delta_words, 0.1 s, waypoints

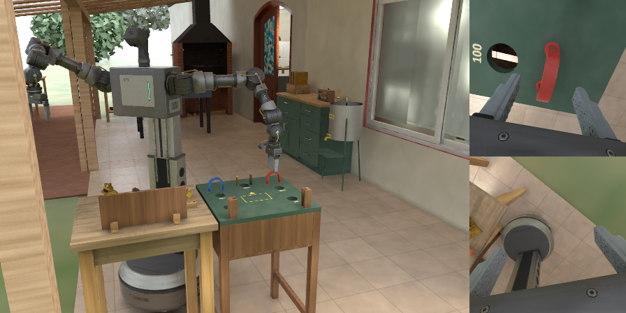R -979 343 1927, 0 100 0, -92 0 38, 110. L 203 656 2054, -2 100 -1, -31 0 95, 66. Base. Camera 747, 0 28 96, 100 1 0

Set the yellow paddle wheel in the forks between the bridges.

R left 1 L left 121 up 19 near 45 ccw 17 B500500500
